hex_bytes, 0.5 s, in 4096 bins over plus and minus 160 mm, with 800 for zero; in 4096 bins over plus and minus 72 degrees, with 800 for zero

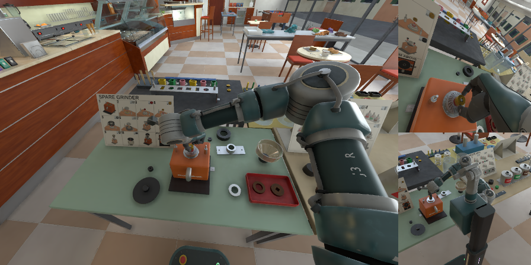R -33 447 351, 0 100 0, 49 0 87, 13, tips 13 27 124, 17 66 125, 6 45 63, -10 43 56, -22 42 51. Base. Head 6 46. Camera 635, 0 72 69, 100 0 0

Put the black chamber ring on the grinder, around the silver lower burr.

8067FA76F800800800C338137A98007E484A8018007FB8818077D98687FB7E983C800800800800800
